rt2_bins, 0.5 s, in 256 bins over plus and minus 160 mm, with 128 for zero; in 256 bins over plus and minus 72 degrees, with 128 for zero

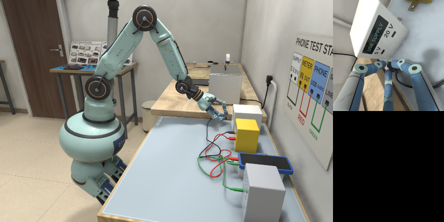R 555 113 46, 79 4 -61, -61 -3 -79, 16, tips 0 -15 146, 13 8 147, -15 8 147. Base. Camera 510 -935 489, -21 90 -38, 97 22 -2

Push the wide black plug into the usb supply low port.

0 128 128 128 125 129 129 253 128 128 128 128 128 128 129 128 128 128 128 128
